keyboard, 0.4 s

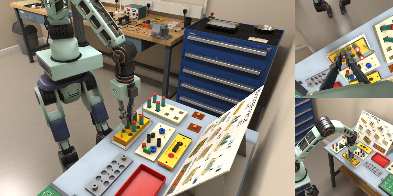R -67 566 683, 1 100 -1, 74 0 67, 17. Base. Camera 1488, 1 56 83, 100 -3 0

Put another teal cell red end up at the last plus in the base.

> f1 z10
